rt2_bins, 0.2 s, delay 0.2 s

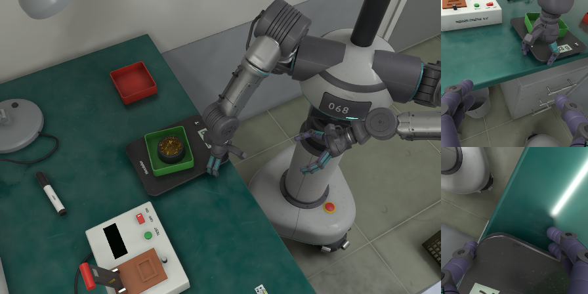R 280 -255 13, -1 0 -100, 98 -20 -1, 60, tips 0 -37 96, 8 33 97, -8 35 97. L 274 -73 126, 30 -79 -54, -93 -35 -1, 70, tips 0 41 96, 8 -40 97, -8 -40 97. Camera 763 -118 844, -53 -15 -84, -28 96 1

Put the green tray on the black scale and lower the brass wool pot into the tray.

0 129 119 128 128 128 128 121 128 129 128 128 128 128 128 127 128 128 128 128 128 128 128 40 128 128 128 128 128 128 128 128 128
